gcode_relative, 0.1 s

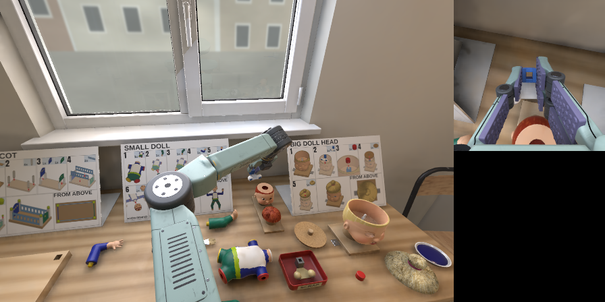R 904 153 135, 46 37 -81, 63 -78 0, 17. Base. Head 20 28. Camera 242 31 575, 83 30 -47, 34 -94 0

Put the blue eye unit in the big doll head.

G91 G1 X-14.5 Y-14.6 Z8.0 A-0.2 B0.4 C-1.3 S0.1
